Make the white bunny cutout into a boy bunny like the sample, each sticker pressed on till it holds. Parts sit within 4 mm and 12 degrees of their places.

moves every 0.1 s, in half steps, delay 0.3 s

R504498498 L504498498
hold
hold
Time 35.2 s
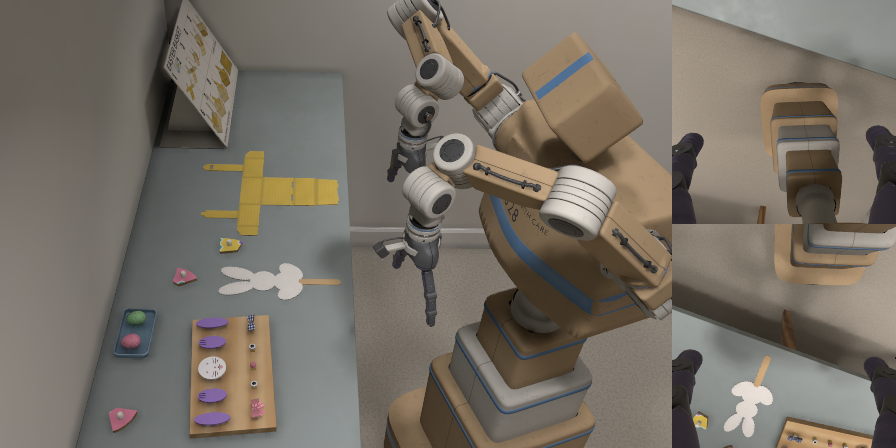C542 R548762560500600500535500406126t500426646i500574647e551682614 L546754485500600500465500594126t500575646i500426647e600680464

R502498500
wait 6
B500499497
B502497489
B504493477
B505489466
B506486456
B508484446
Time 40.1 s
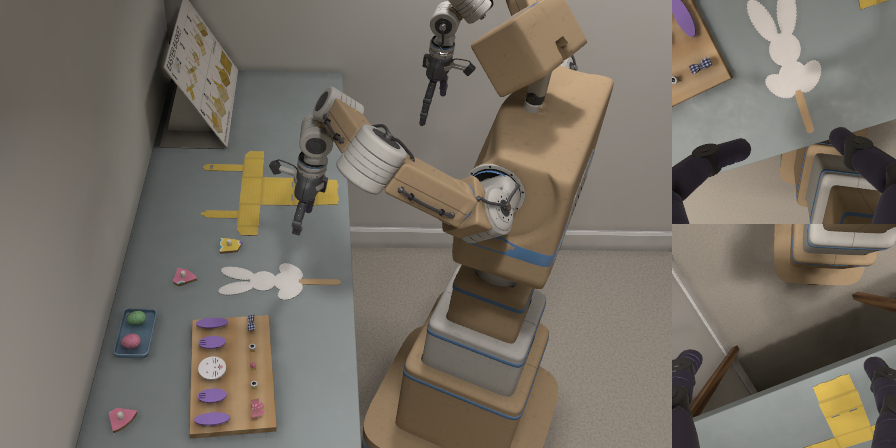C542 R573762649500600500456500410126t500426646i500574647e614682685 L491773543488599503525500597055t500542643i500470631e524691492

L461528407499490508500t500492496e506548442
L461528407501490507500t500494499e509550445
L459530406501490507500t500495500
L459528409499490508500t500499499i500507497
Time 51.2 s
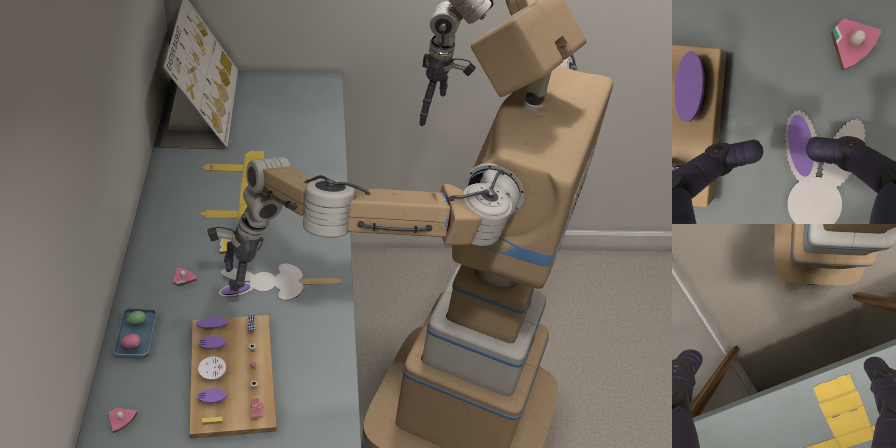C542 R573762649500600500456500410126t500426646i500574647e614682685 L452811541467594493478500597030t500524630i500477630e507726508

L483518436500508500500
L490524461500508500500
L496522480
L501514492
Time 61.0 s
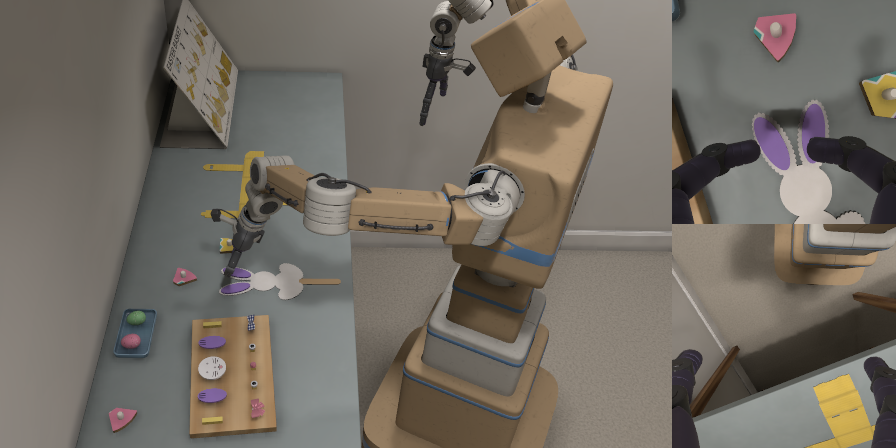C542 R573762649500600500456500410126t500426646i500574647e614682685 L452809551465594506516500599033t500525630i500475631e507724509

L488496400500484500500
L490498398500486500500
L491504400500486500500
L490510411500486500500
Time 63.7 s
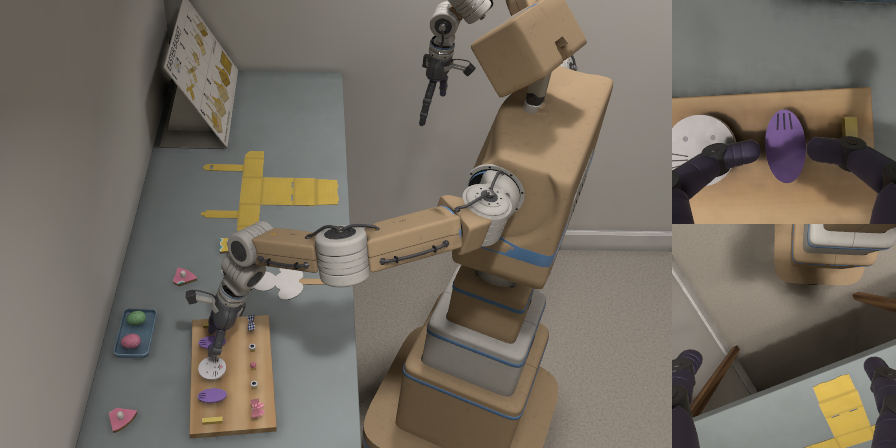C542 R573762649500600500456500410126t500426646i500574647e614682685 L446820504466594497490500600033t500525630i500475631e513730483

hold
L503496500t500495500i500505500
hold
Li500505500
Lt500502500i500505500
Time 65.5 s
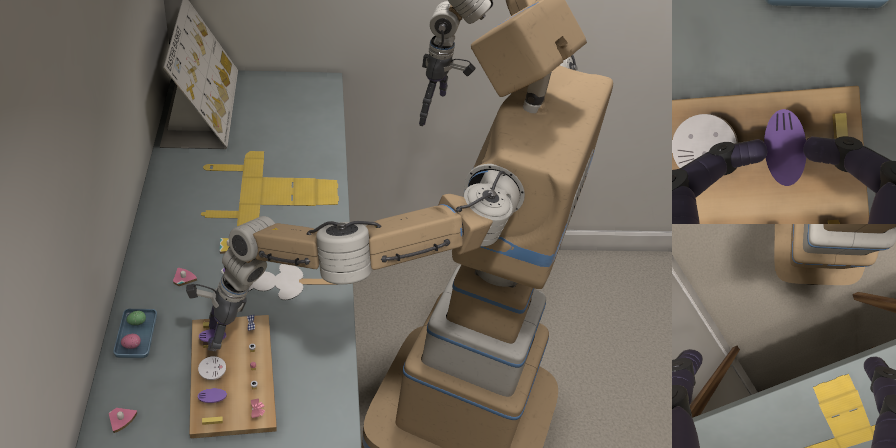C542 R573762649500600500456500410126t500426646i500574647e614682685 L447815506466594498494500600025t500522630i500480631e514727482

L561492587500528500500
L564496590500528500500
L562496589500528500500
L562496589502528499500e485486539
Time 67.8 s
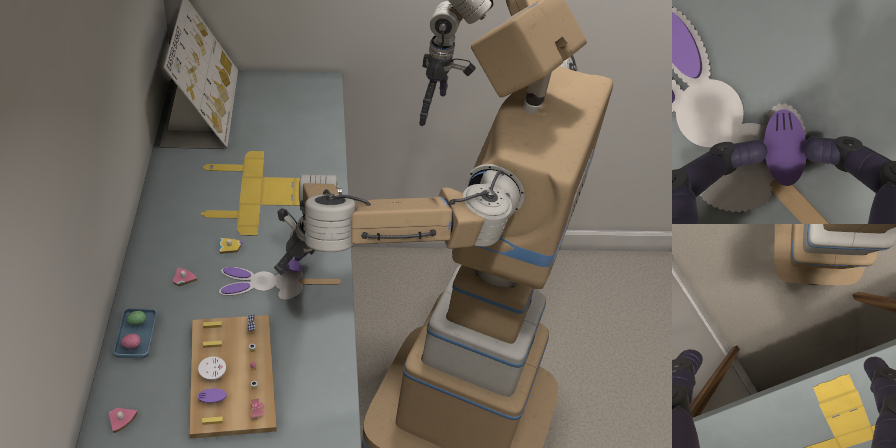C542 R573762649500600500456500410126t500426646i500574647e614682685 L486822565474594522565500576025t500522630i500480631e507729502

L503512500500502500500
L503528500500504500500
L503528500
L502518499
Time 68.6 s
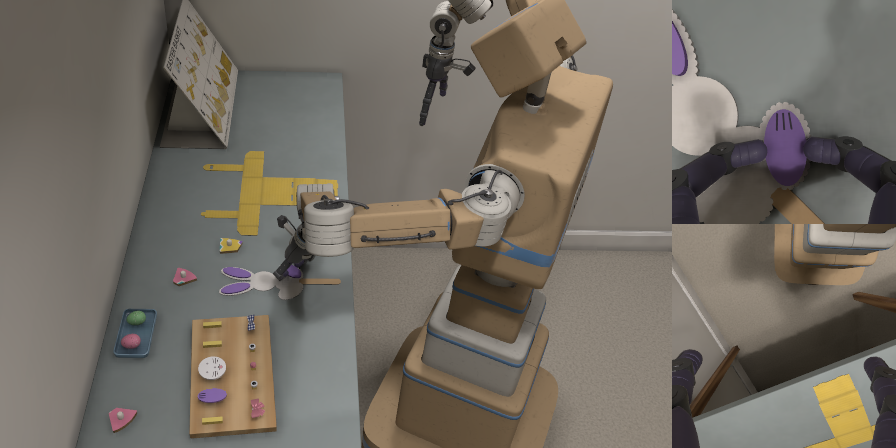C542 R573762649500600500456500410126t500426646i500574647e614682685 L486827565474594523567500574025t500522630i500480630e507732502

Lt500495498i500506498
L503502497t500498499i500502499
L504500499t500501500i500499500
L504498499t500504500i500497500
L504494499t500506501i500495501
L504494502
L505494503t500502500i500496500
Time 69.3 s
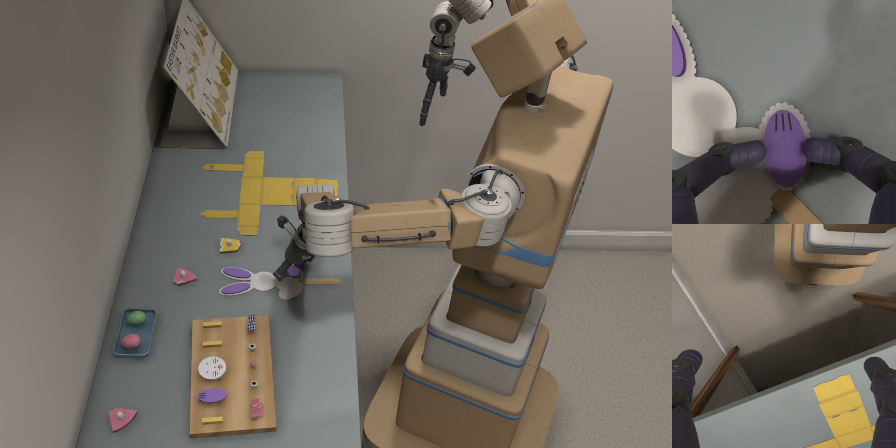C542 R573762649500600500456500410126t500426646i500574647e614682685 L486827565474594523567500574026t500522630i500480630e507732502

L507496505i500498500
L507496505
L507498505t500499500
hold
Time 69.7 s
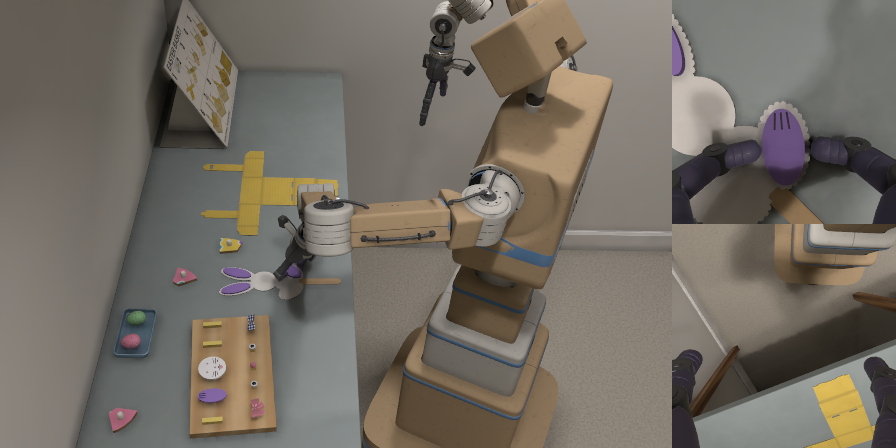C542 R573762649500600500456500410126t500426646i500574647e614682685 L487827565475594523567500575036t500528630i500475630e507732503

L504496502
hold
hold
hold
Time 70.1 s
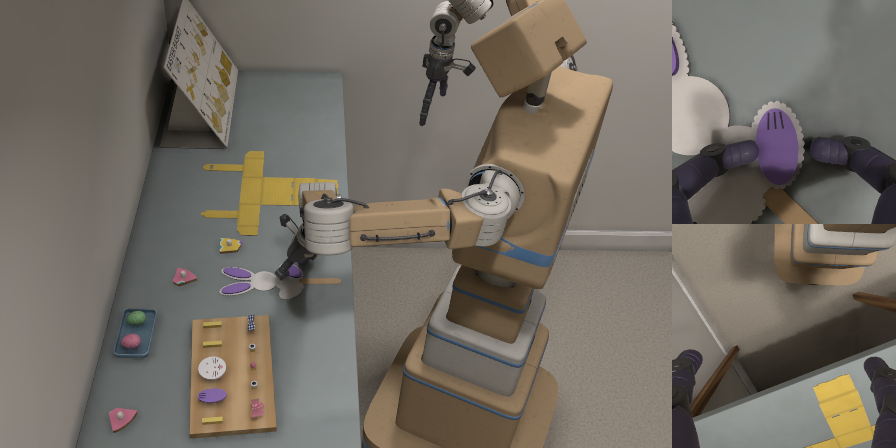C542 R573762649500600500456500410126t500426646i500574647e614682685 L487827566474594523567500574036t500527630i500474630e507732503

L499496498t500499499i500502499
L496494495t500496499i500505498
L497488497t500499500i500502500
L502482499t500497499i500504499
L503466497500496500500t500501501i500498502
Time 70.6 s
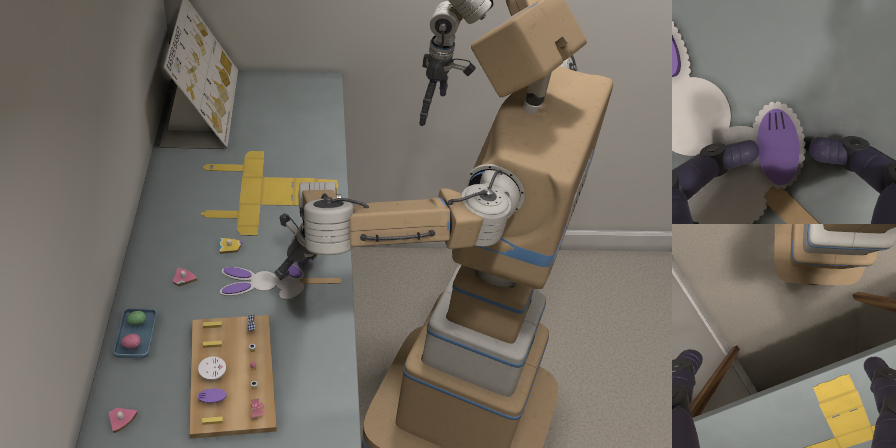C542 R573762649500600500456500410126t500426646i500574647e614682685 L487827566474594523567500575033t500526629i500476630e507732503

L499450490500492500500i500498501
L492434472500486500500e507456478
L481426450500480500500
L472440427500478500500
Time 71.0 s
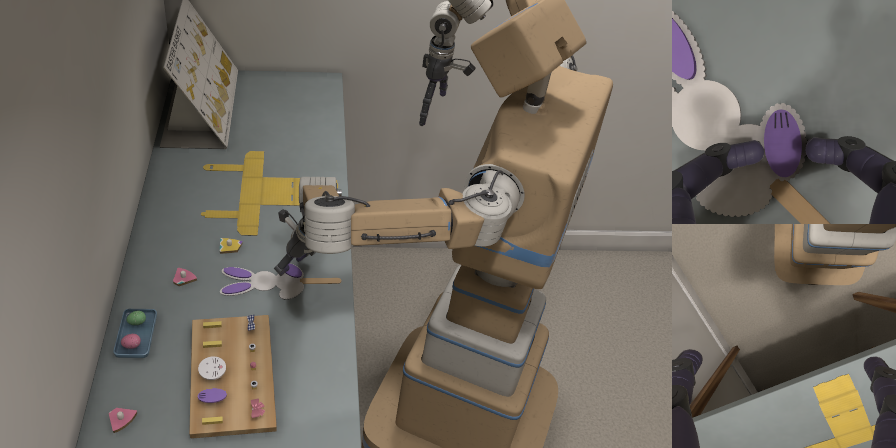C542 R573762649500600500456500410126t500426646i500574647e614682685 L487820565474594522565500576031t500524630i500477630e508728501

L466464408499476498500
L463484400499476498500
L460494397500476500500
L463498398498478501500
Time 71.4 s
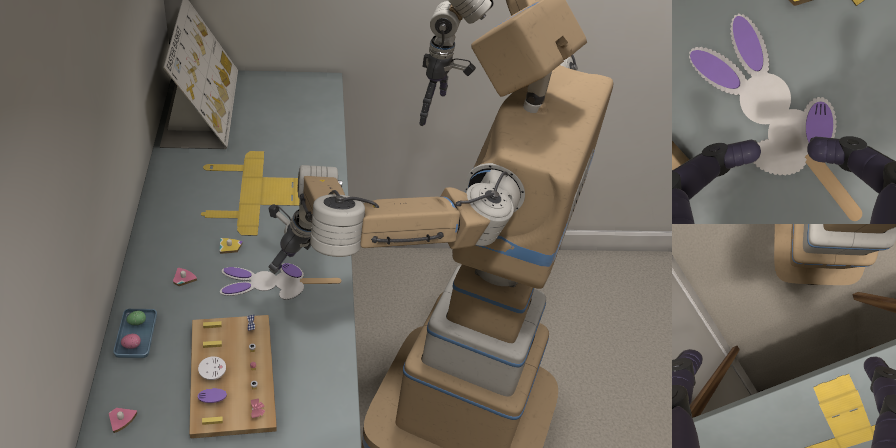C542 R573762649500600500456500410126t500426646i500574647e614682685 L482809553471594519554499584033t500525630i500475631e510722493

L463498398498478501500
L463496400498478501500
L463496400498476501500
L462496396498476501500e524504469
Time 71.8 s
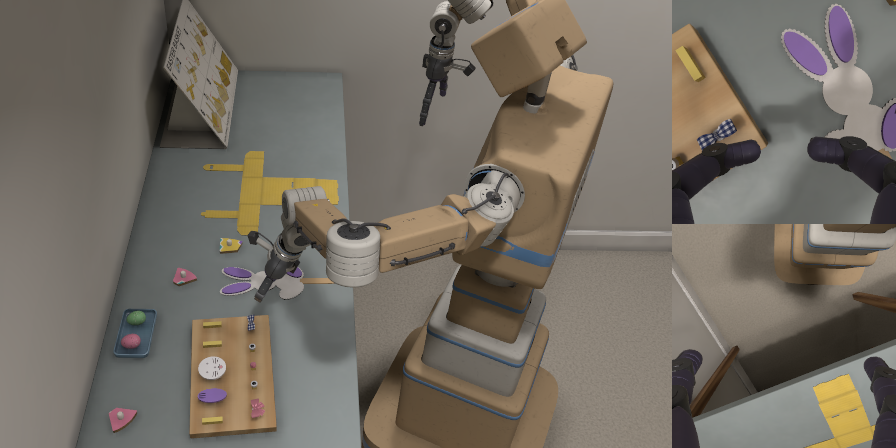C542 R573762649500600500456500410126t500426646i500574647e614682685 L473808530469594514538499592033t500525630i500475631e517723477

L461496399500476500500
L463496400500476500500
L463496398498476501500
L463498398498478501500
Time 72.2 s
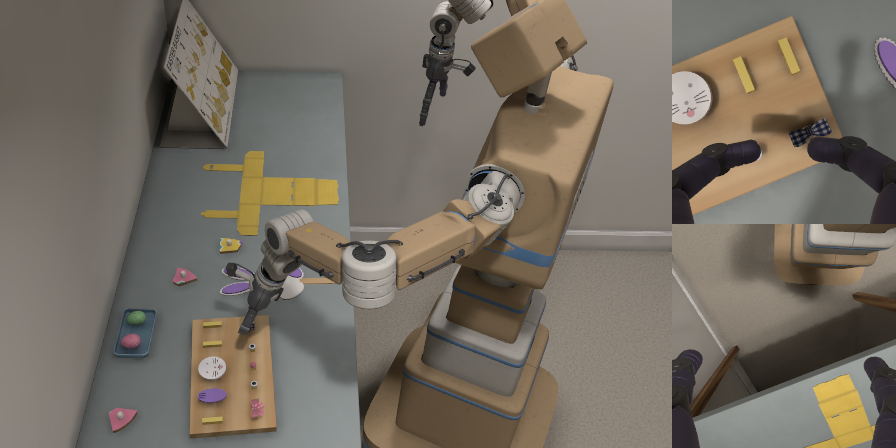C542 R573762649500600500456500410126t500426646i500574647e614682685 L464808508467594508522499598033t500525630i500475631e524725467

L463500400498478501500
L466508411498476501500
L471516422498476501500
L481522450498484501500
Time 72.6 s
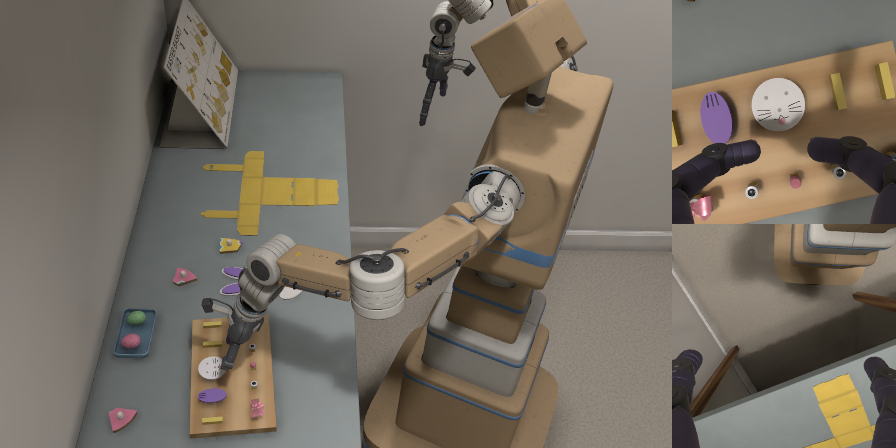C542 R573762649500600500456500410126t500426646i500574647e614682685 L454809483466594502503499600033t500525630i500475631e527728463

L491524474498490501500
L499514490498494501500
hold
hold
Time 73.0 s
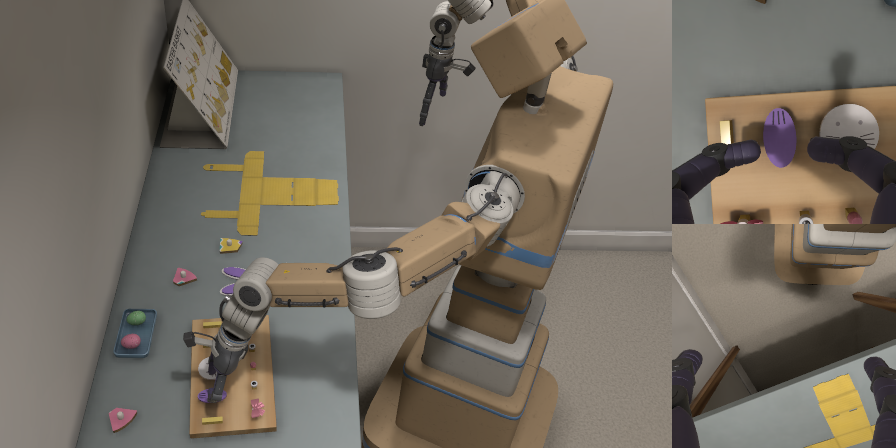C542 R573762649500600500456500410126t500426646i500574647e614682685 L450813471467594498491499600033t500525630i500475631e525729465

hold
hold
hold
L503496503
hold
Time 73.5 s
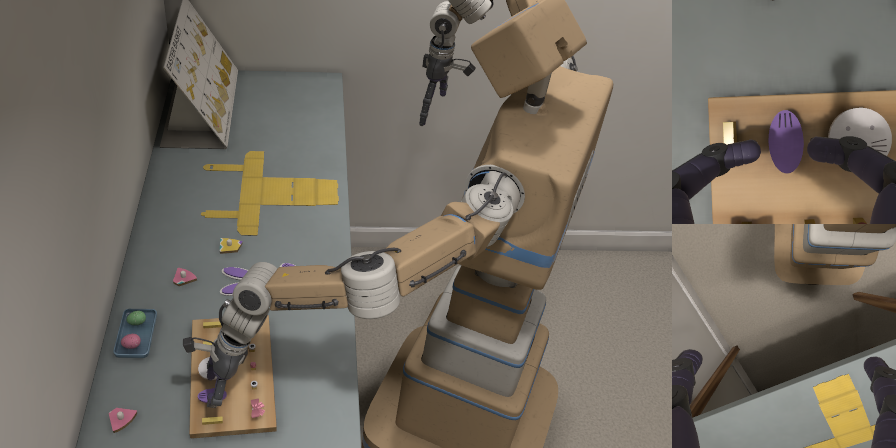C542 R573762649500600500456500410126t500426646i500574647e614682685 L449814470466594497489499599033t500525630i500475631e525730466

L503496503
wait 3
L503514500
L503530500498502501500
L504530502
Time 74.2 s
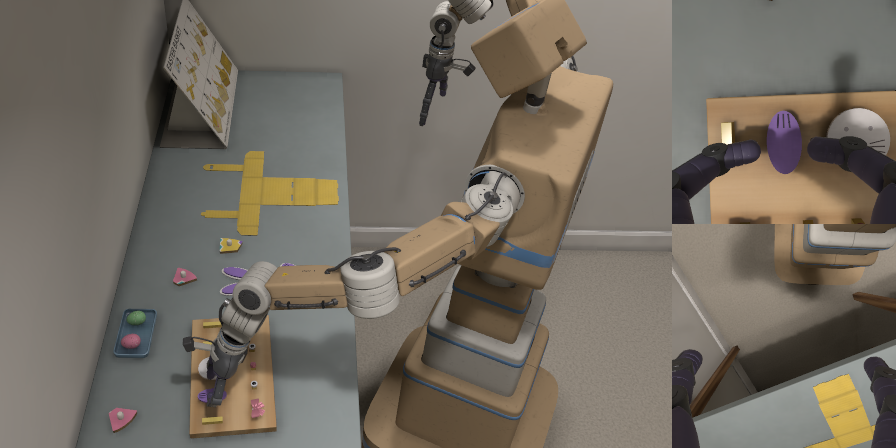C542 R573762649500600500456500410126t500426646i500574647e614682685 L449815471466594497489499599033t500525630i500475631e524730466

L504518502
hold
L503498500
hold
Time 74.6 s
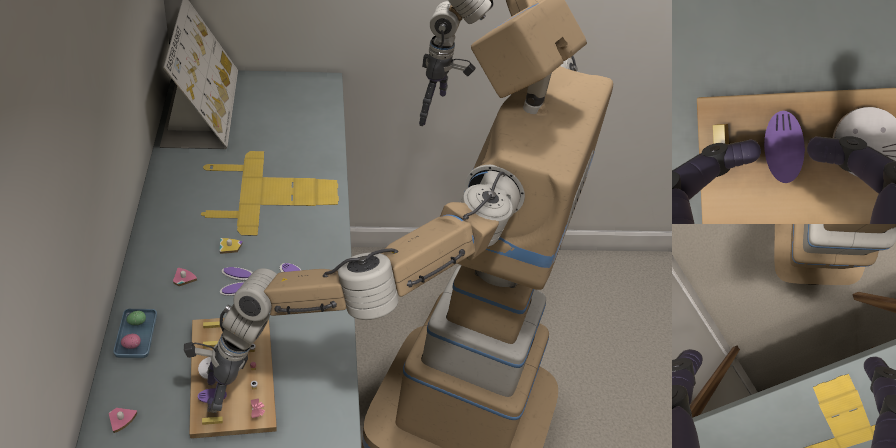C542 R573762649500600500456500410126t500426646i500574647e614682685 L449820471466594496490500599033t500525630i500475631e524732467

hold
Lt500494500i500505500
hold
Li500505500
Lt500502500i500505500
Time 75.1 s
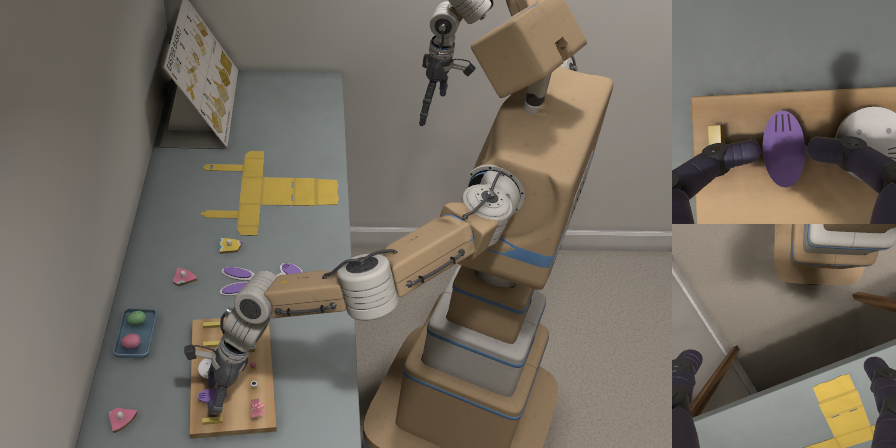C542 R573762649500600500456500410126t500426646i500574647e614682685 L449821471466594497490500599033t500525630i500475631e524732467

Lt500501499i500503499
Lt500498498i500506497
Lt500495497i500508496
hold
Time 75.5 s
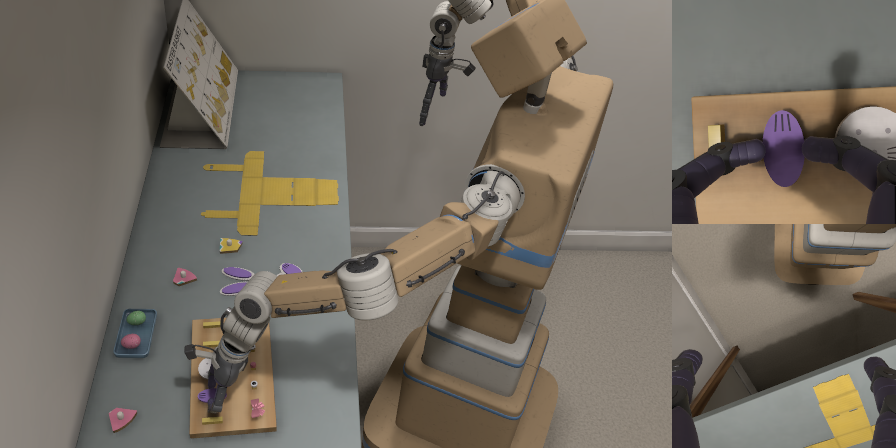C542 R573762649500600500456500410126t500426646i500574647e614682685 L449821471466594496490500599026t500522631i500479631e524732467

Lt500494498i500509496
L504488502
L504478502
L505464506500496500500
L509454513500492500500
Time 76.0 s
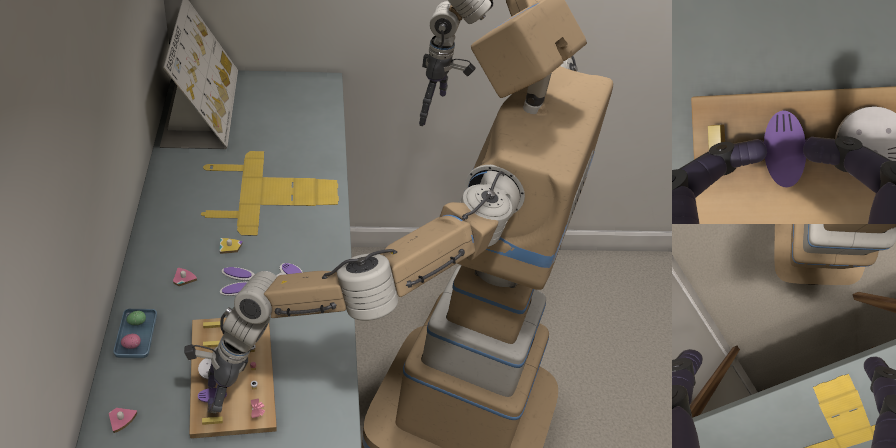C542 R573762649500600500456500410126t500426646i500574647e614682685 L449820471466594496490500599025t500522630i500480631e524732467

L522448542500486500500e503476500
L535450570500482500500e498476504
L544464589499480498500e490480513
L549484595499480498500e481488524
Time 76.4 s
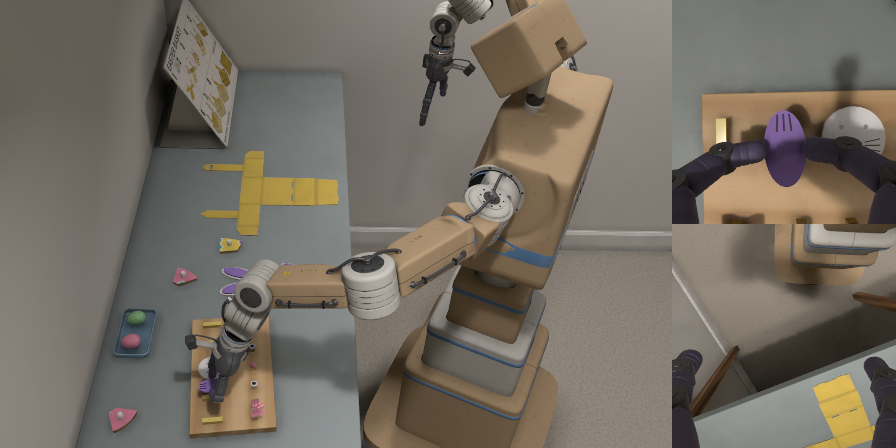C542 R573762649500600500456500410126t500426646i500574647e614682685 L451812475466594495484500599025t500522631i500480631e525729465

L549494598502480499500e470486539
L551498601502480499500e465488548
L551496601502478499500
L550496599500478497500
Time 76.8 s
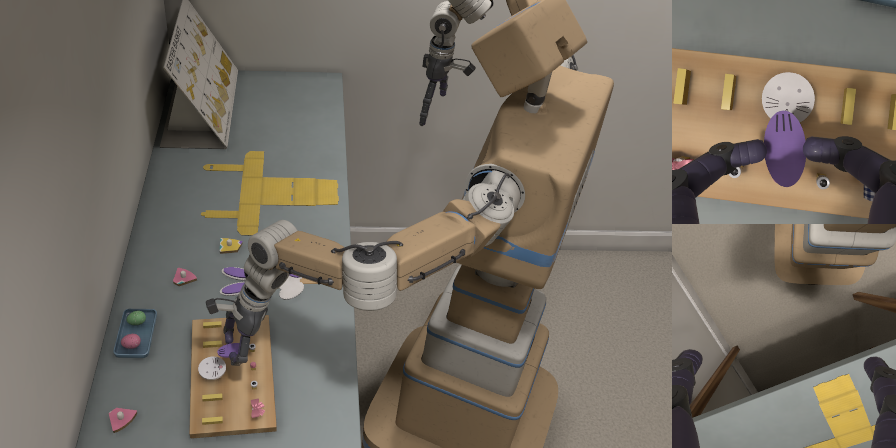C542 R573762649500600500456500410126t500426646i500574647e614682685 L461808494467594489470500595025t500522631i500480631e522725469

L549498600500480497500e457472589
L550498602502480499500e462460600
L549496598500480500500e469470605
L553498599500478500500e475474616
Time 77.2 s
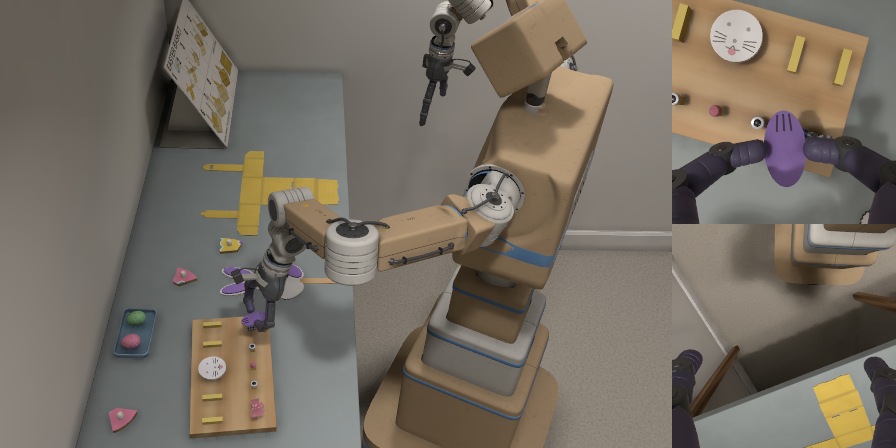C542 R573762649500600500456500410126t500426646i500574647e614682685 L470808513469594485457500590025t500522631i500480631e516723478

L552508598502478499500e483482619
L546518595502478499500e492490617
L537538574502480499500e495518599
L528554555502480499500e496538579
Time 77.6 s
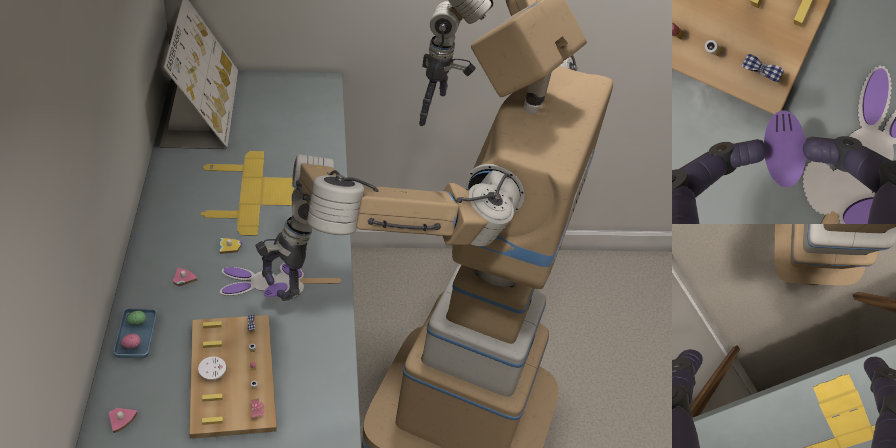C542 R573762649500600500456500410126t500426646i500574647e614682685 L480808534471594480444500583025t500522631i500480631e509716501

L516552528502484499500
L508538509500490500500
L503520500
hold
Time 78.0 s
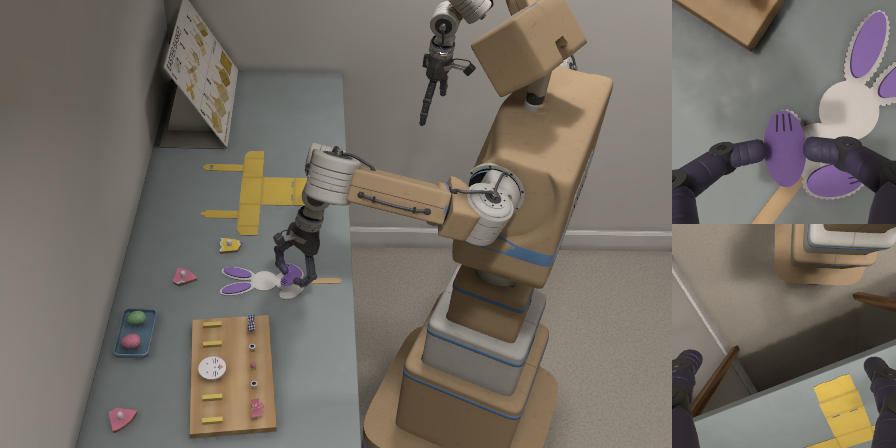C542 R573762649500600500456500410126t500426646i500574647e614682685 L487818549475594476432501574025t500522631i500480631e508719522

hold
hold
hold
hold
L502498499
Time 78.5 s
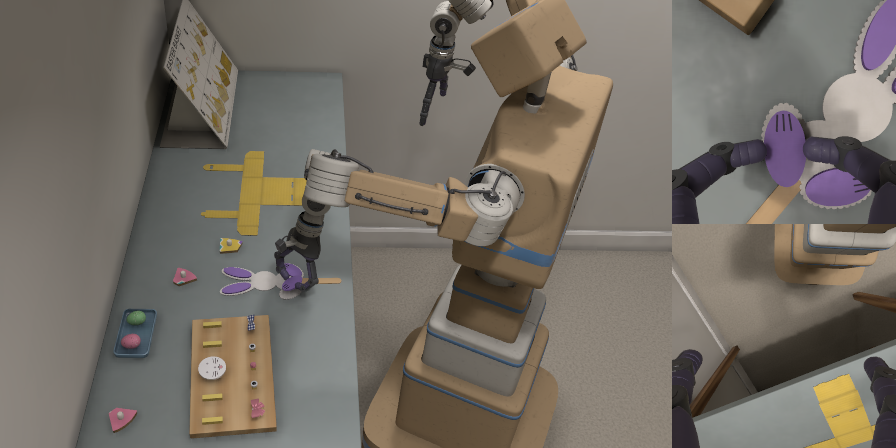C542 R573762649500600500456500410126t500426646i500574647e614682685 L487822549476594476430501572025t500522631i500480631e508723525

hold
L503498497
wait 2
L500514497
L500530497501500502500
L500528497
L502518499
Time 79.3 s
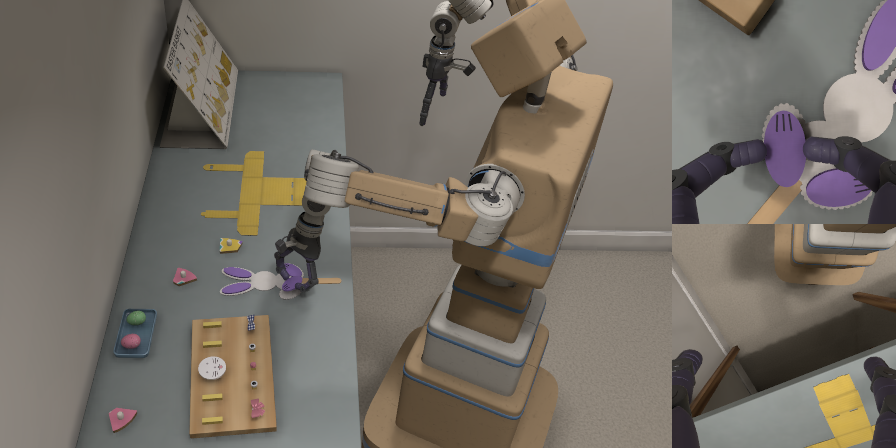C542 R573762649500600500456500410126t500426646i500574647e614682685 L487822549476594476430500572025t500522631i500480631e508723525

L503508497
L504504499
hold
hold
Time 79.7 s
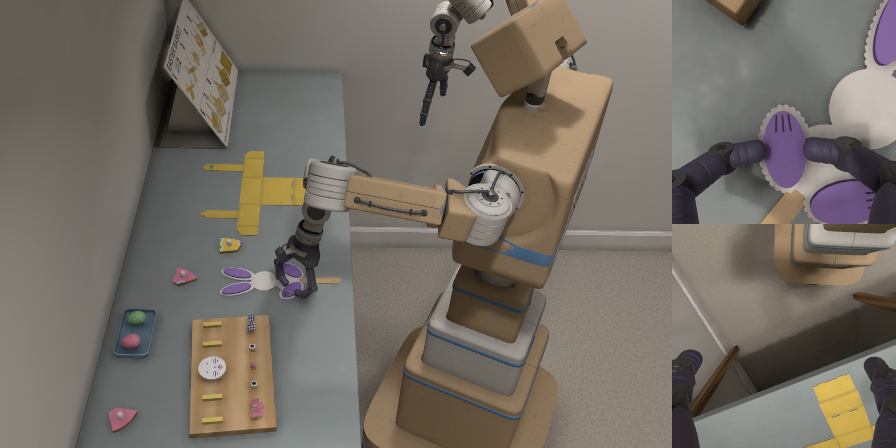C542 R573762649500600500456500410126t500426646i500574647e614682685 L487827549475594476430499572026t500522630i500480630e507727525

Lt500497499i500504499
L504502499t500500501i500501500
L504498499t500502500i500498500
L506496498t500505500i500496500
L505496496t500505500i500495500
L505496496
L506496495t500501500i500497500
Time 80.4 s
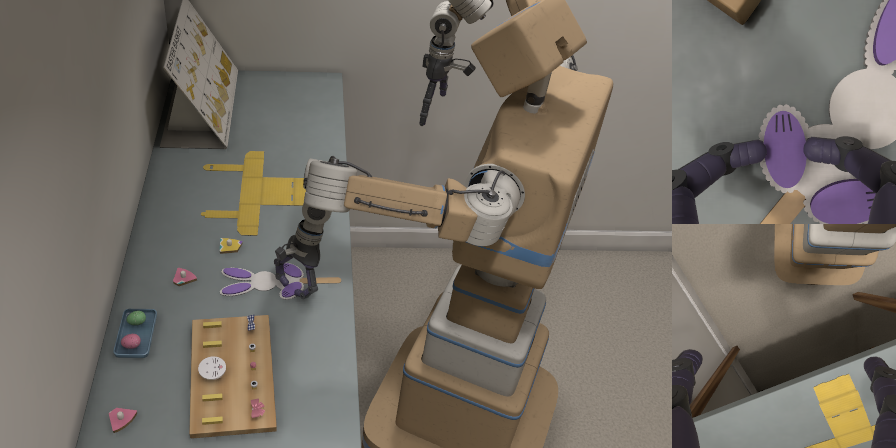C542 R573762649500600500456500410126t500426646i500574647e614682685 L487827549475594476430500572027t500523630i500479630e507727525

L506496495
L505496493
hold
L505498496
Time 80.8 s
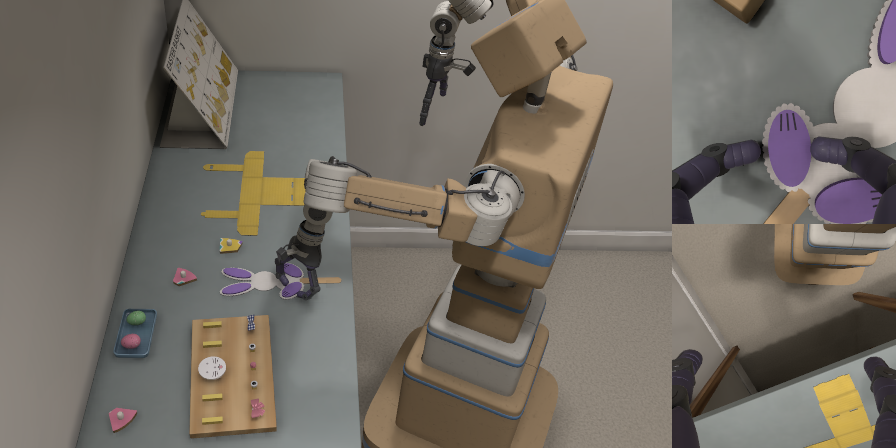C542 R573762649500600500456500410126t500426646i500574647e614682685 L488827548475594476430500572036t500527630i500475630e507726524

hold
hold
hold
L500494503t500497499i500502499
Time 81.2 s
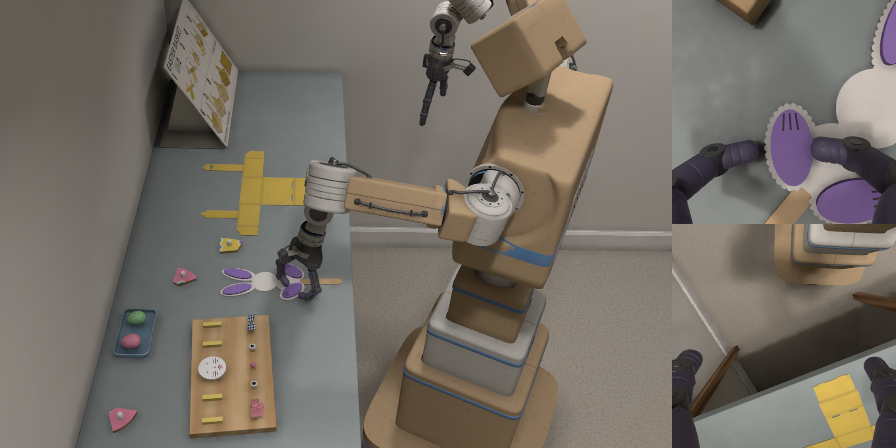C542 R573762649500600500456500410126t500426646i500574647e614682685 L488827547475594476430500572036t500527630i500474630e507726524

L497492505t500495498i500505498
L497488503t500494498i500508497
L500482500500498500500t500495499
L502472499502490499500t500502502i500498502
L500462497503480497500t500504502i500495503
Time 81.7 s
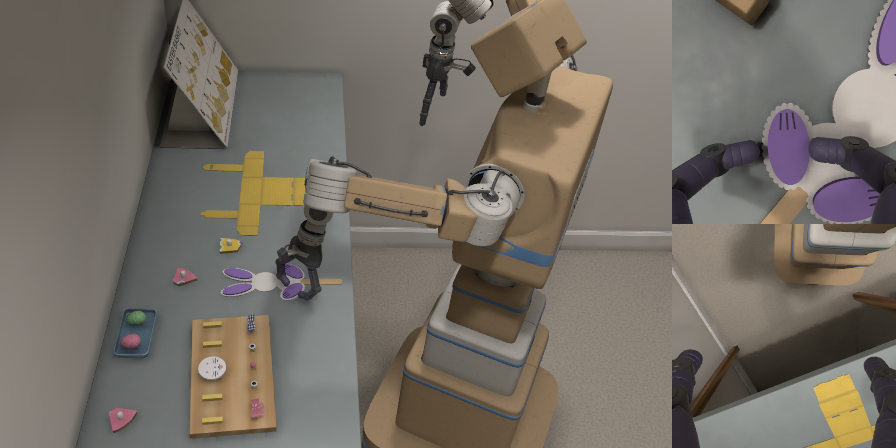C542 R573762649500600500456500410126t500426646i500574647e614682685 L488826548475594476430500572031t500524629i500477629e507726524

L492446488505470496500e504464489
L485436476505464496500e507450484
L472438458505460496500e507456471
L464454442505462496500
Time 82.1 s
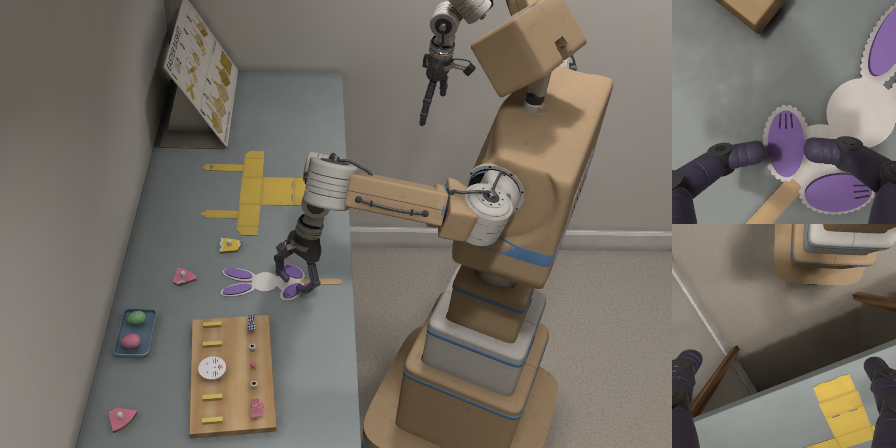C542 R573762649500600500456500410126t500426646i500574647e614682685 L487821547478594475425500566029t500523630i500478630e508723523

L455470431505462496500
L451486426506460498500
L451498424504460499500
L455506428504462499500
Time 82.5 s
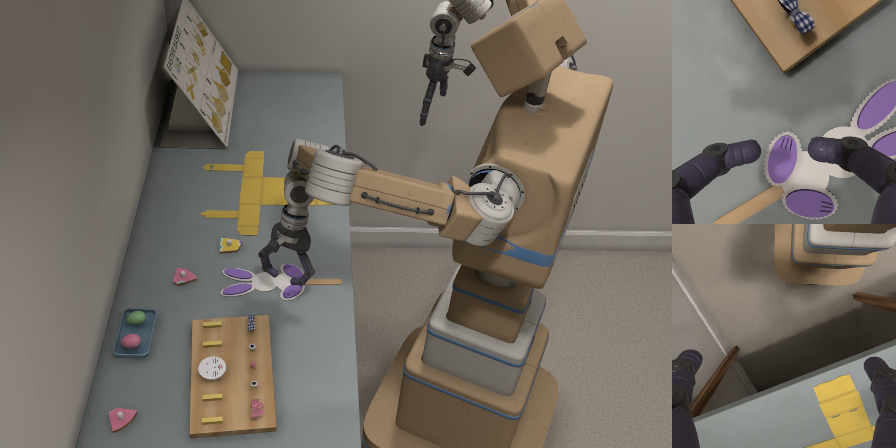C542 R573762649500600500456500410126t500426646i500574647e614682685 L482810539487596474410500543033t500525630i500476631e509714516

L461512439506462500500
L471518454504464502500
L483522470504468502500
L494520487504474502500
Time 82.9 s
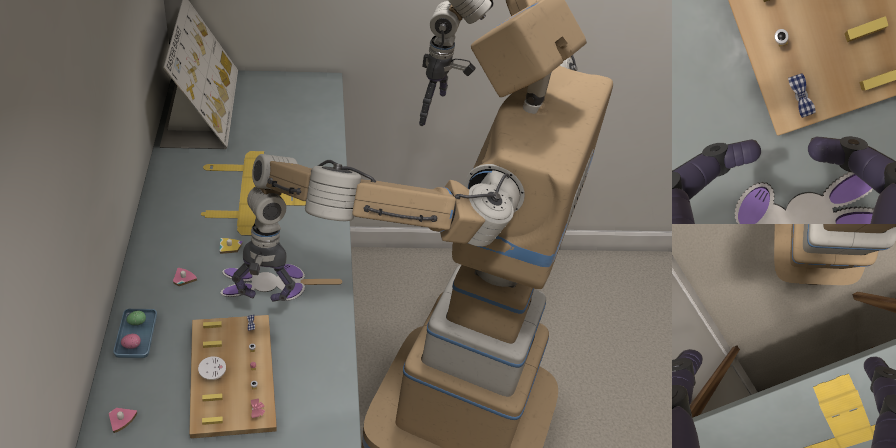C542 R573762649500600500456500410126t500426646i500574647e614682685 L471809524497597476401501515033t500525630i500476631e508717508

L499510496501486502500
hold
hold
hold
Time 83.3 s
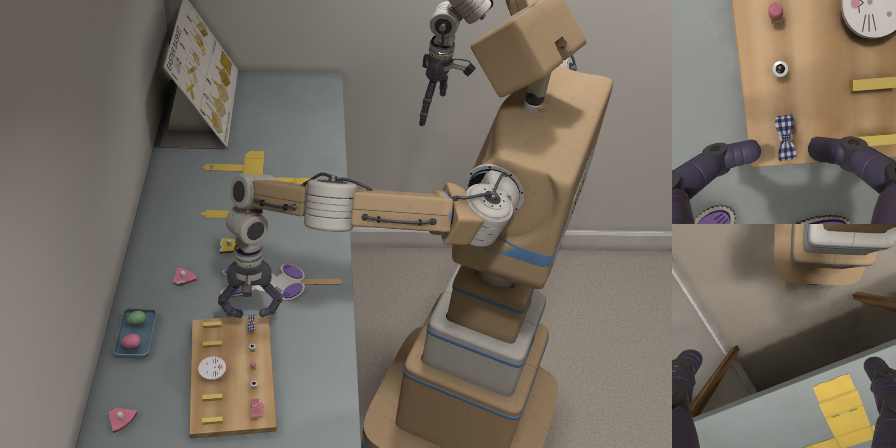C542 R573762649500600500456500410126t500426646i500574647e614682685 L467814517502598480400500491033t500525630i500476631e507722506

hold
L504498502
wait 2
L506496500
hold
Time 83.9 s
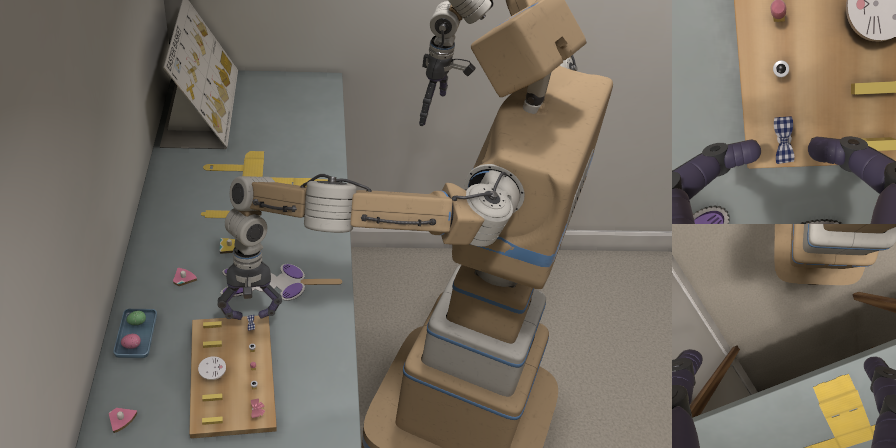C542 R573762649500600500456500410126t500426646i500574647e614682685 L466815517502598479401500489033t500525630i500476631e507723507

L503496500500498500500
L503506500t500497499i500501499
L504524499t500495498i500505498
L503530500t500498500i500501500
L503522500t500498500i500503499
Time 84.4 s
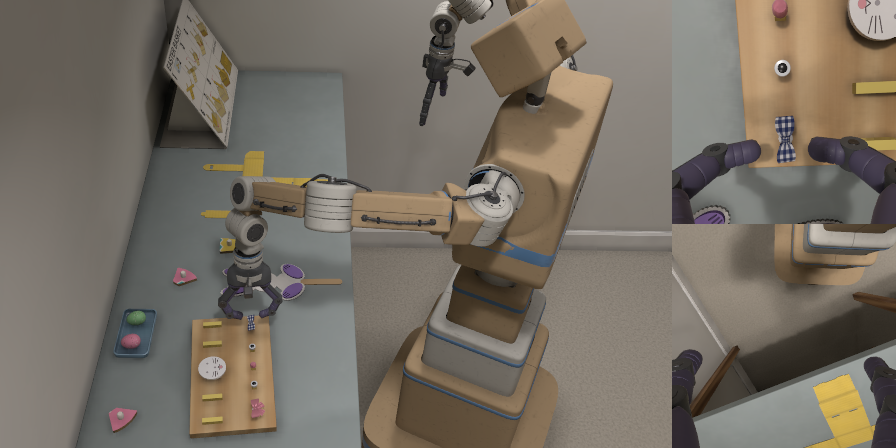C542 R573762649500600500456500410126t500426646i500574647e614682685 L467815517502598480401500489033t500525630i500476631e507723507

L503514500t500497499i500505498
Lt500495498i500507497
Lt500501501i500500501
Lt500500501i500501501
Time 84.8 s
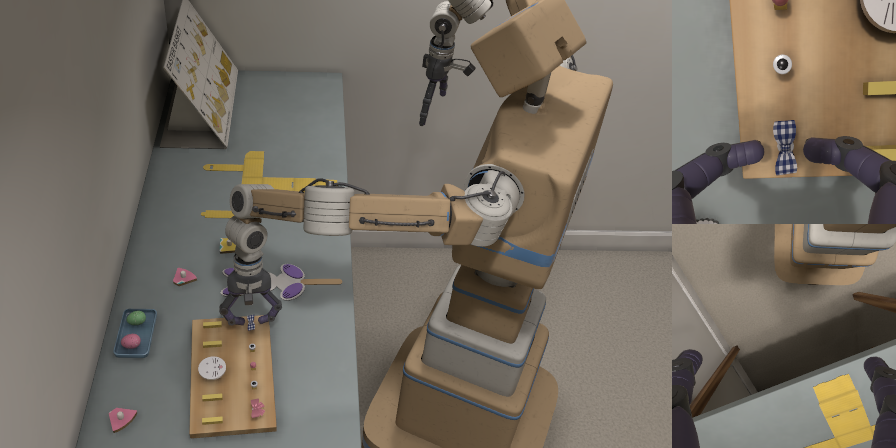C542 R573762649500600500456500410126t500426646i500574647e614682685 L467821517503598479401500489027t500522630i500478630e507727508

Lt500502501i500499502
Lt500496501i500503502
Lt500495500i500503501
Lt500495501i500504501
L504496499t500496500i500505500
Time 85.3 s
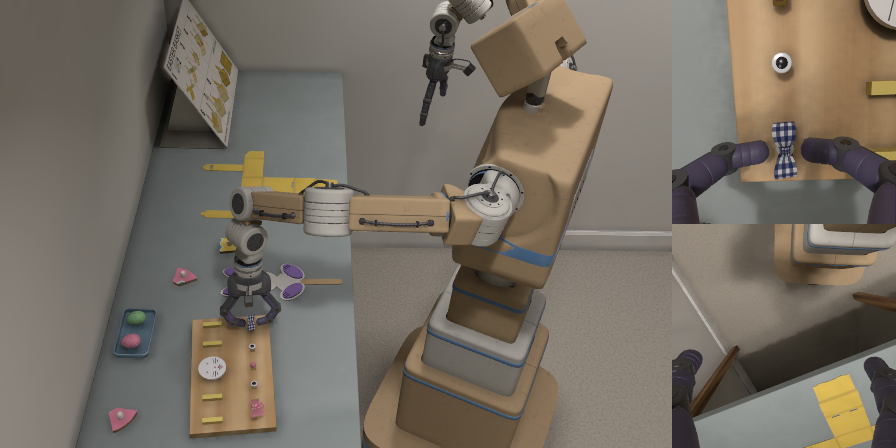C542 R573762649500600500456500410126t500426646i500574647e614682685 L467821517503598479401500489022t500520629i500482629e507727508

Lt500497500i500505500
Lt500497500i500505500
Lt500497500i500505500
Lt500501500i500505500
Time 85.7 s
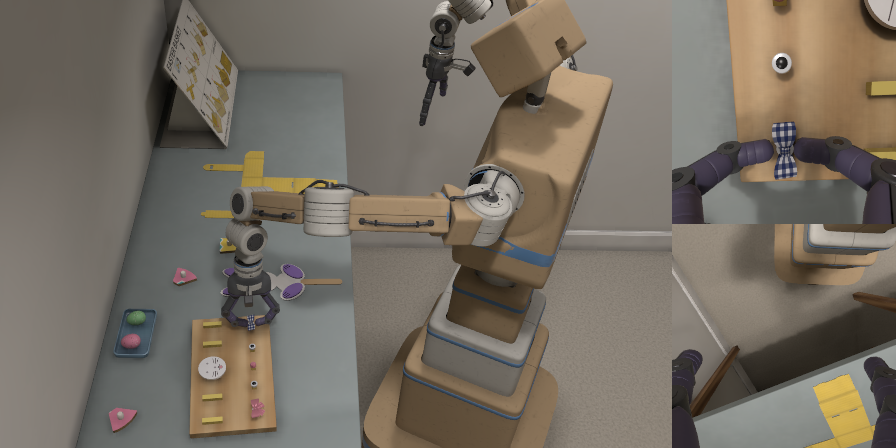C542 R573762649500600500456500410126t500426646i500574647e614682685 L467821517503598479401500489011t500514630i500486631e507727508

Lt500500499i500502498
Lt500498498i500505497
L502494499
L503486500t500496498i500506497
L505472503
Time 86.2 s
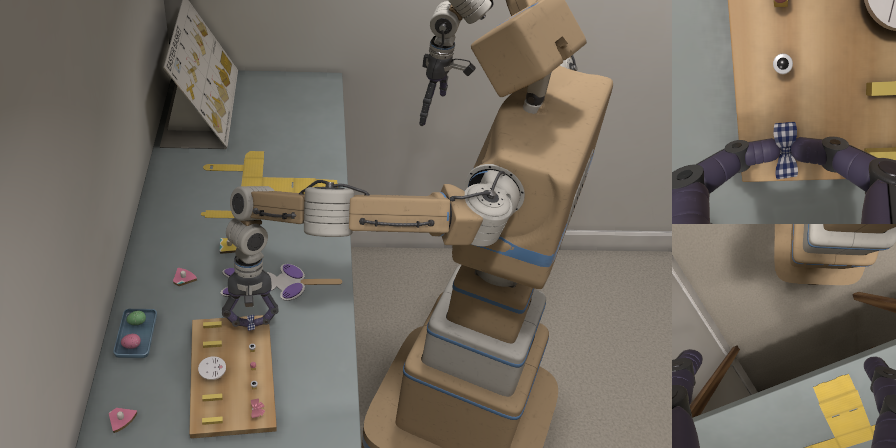C542 R573762649500600500456500410126t500426646i500574647e614682685 L467821517503598479401500489007t500514630i500490631e507727508

L506458508t500497499i500503498
L513448528500502500500
L525446560500504500500
L536456585500504500500
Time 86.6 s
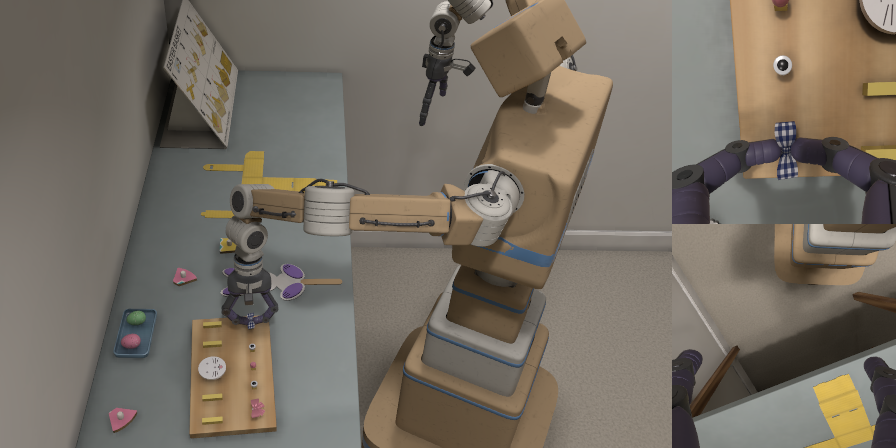C542 R573762649500600500456500410126t500426646i500574647e614682685 L467819517502598479401500489006t500513630i500490630e507725507

L542476598500504500500i500504498e503476563
L544494604500504500500i500503499
L543510603499504498500i500504499
L538530591502504499500
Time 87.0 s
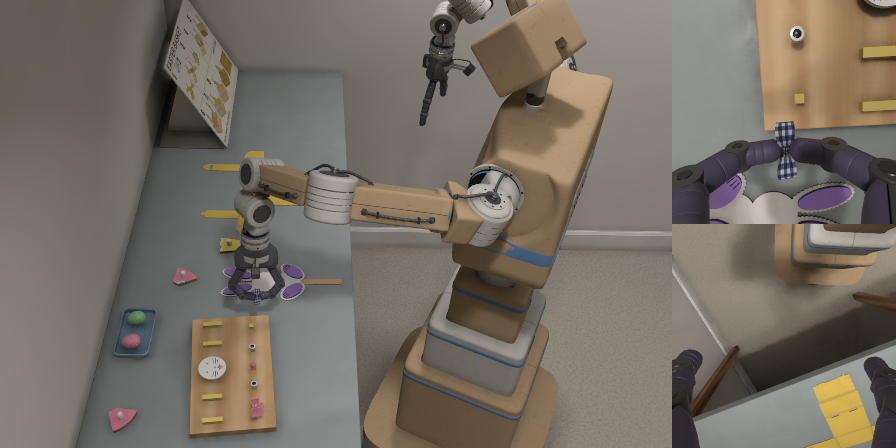C542 R573762649500600500456500410126t500426646i500574647e614682685 L472808531501598480400500491005t500512630i500491630e508718514

L529550568502504499500
L521558543500504500500
L511550519
L504528505501502502500
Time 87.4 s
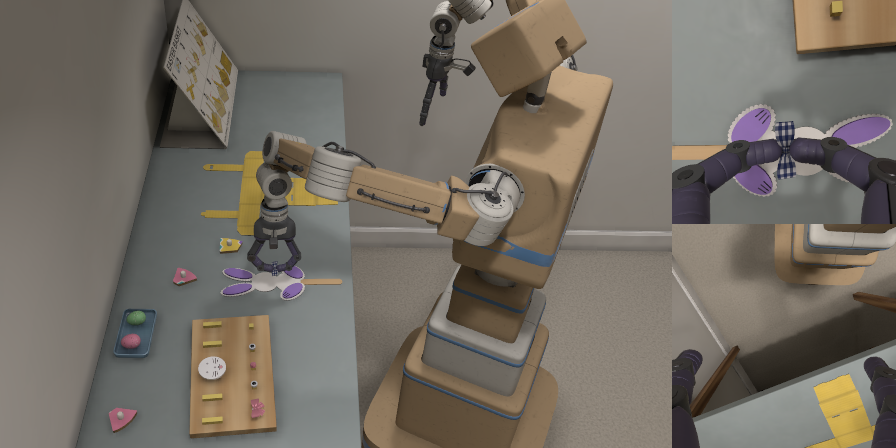C542 R573762649500600500456500410126t500426646i500574647e614682685 L479811550501598479400500494005t500512630i500491631e508719526

L503510500
hold
L503498497
hold
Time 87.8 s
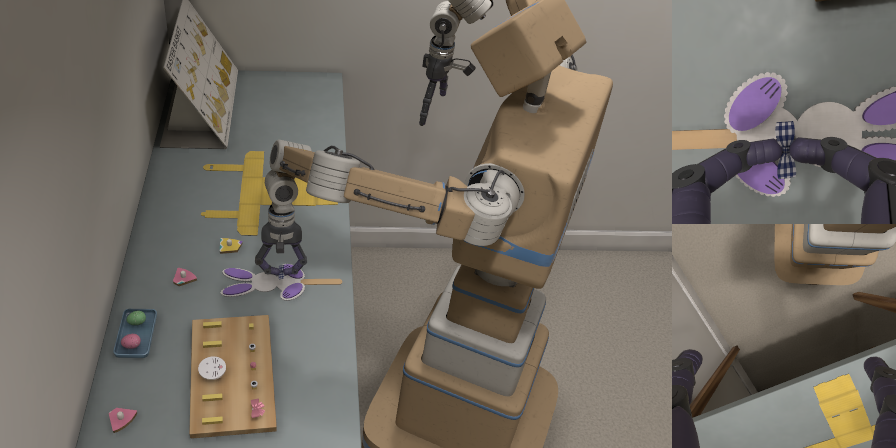C542 R573762649500600500456500410126t500426646i500574647e614682685 L481822556501598479400500496005t500512630i500491631e509727532

hold
hold
L502498496
hold
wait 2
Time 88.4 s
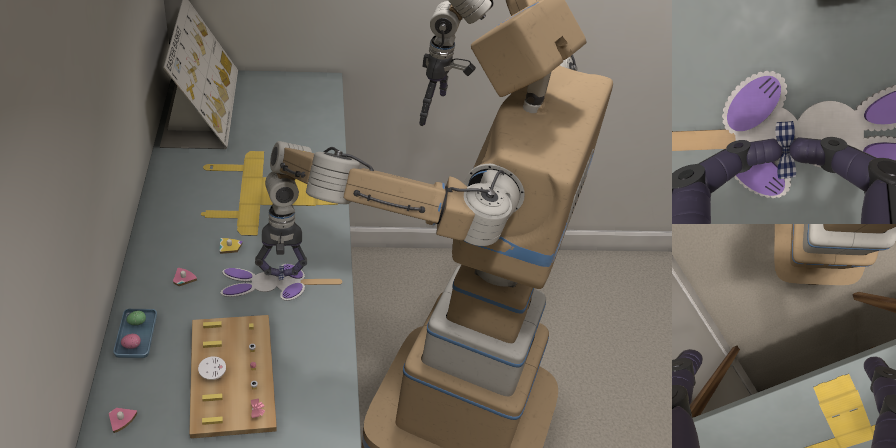C542 R573762649500600500456500410126t500426646i500574647e614682685 L481822556500598479400500496005t500512630i500491631e509727532

L503512497
L504528499
L504528499
L503518500
hold
